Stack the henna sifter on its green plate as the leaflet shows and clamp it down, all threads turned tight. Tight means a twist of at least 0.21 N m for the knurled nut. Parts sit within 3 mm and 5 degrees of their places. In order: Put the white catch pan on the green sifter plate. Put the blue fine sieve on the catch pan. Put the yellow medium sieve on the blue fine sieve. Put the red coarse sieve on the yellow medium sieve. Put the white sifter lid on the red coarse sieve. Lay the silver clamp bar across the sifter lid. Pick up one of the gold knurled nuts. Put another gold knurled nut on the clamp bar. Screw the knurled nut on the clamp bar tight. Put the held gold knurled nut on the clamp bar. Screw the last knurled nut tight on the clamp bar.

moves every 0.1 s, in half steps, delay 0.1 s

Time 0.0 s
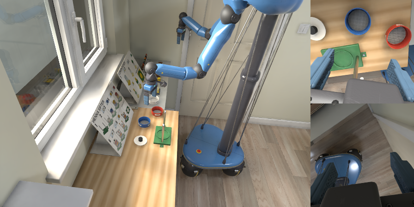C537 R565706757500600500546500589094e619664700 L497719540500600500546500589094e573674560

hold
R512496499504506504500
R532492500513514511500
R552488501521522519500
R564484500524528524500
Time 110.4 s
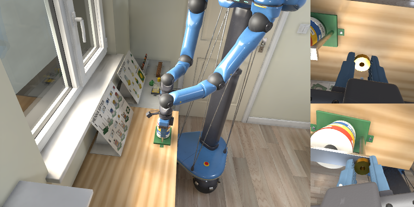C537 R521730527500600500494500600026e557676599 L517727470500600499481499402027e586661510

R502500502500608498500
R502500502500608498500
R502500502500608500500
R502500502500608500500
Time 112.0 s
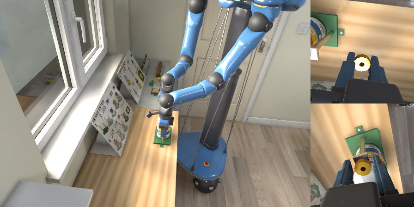C537 R521730528500600500597500475036e557677599 L517727470500600499481499402027e586661510

R502498498500412500500
R500500500500396500500
R500500502500394500500
R500500502500394500500
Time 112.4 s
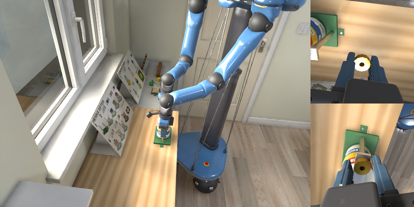C537 R521730527500600500593500536036e557677599 L517727470500600499481499402027e586661510

R500498500500396500500
R500498500500396500500
R500500500500394500500
R500500500500394500500
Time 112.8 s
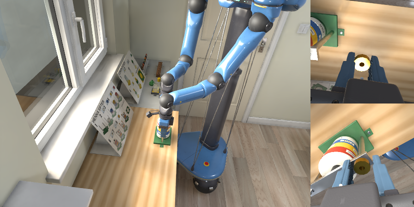C537 R521730527500600500529500596036e557677599 L517727470500600499481499402027e586661510

R500500500500396500500
R500498500500396500500
R502498502500396500500
R502500502500396500500
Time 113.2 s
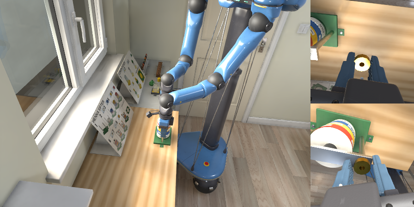C537 R521730527500600500452501588036e557676599 L517727470500600499481499402027e586661510

R500500500500394500500
R500500500500394500500
R500500500500396500500
R500500500500396500500
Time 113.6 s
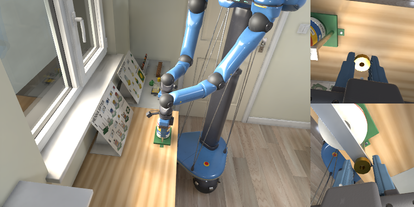C537 R521730527501600500407501537036e556676599 L517727470500600499481499402027e586661510

R500498500500402502483
R500498500500432502500
R500500500500464500500
hold
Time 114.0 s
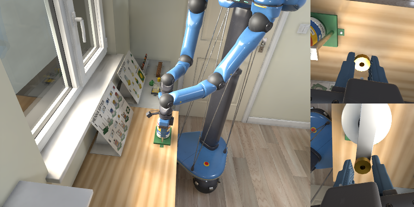C537 R521730527500600500403500477028e557676599 L517727470500600499481499402027e586661510

R502500502
hold
R502500502500500500492
hold
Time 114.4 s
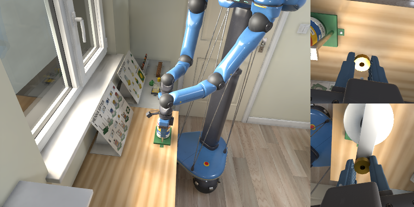C537 R521730527500600500403500474026e557676599 L517727470500600499481499402027e586661510

hold
R502500502500540500500
R502500502500580500500
R502500502500594500500
R502500502500596500500
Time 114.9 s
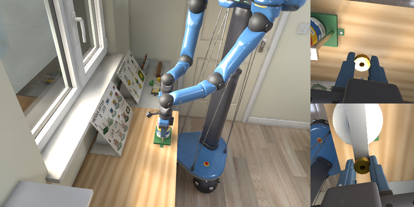C537 R521730527500600500401500512026e557676599 L517727470500600499481499402027e586661510

R502500502500596500500
R502500502500594500500
R502500502500594500500
R502500502500596500500
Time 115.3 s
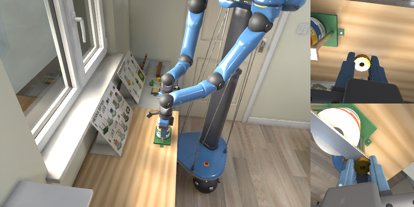C537 R522730527500600500440500580026e557676599 L517727470500600499481499402027e586661510

R500500502500596500500
R500500502500594500500
R500500502500594500500
R500500502500596500500
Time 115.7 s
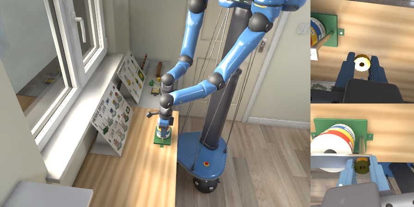C537 R522730527500600500499500600026e557676599 L517727470500600499481499402027e586661510

R500500502500596500500
R500500502500592500500
R500500502500578500500
R500500502500564500500
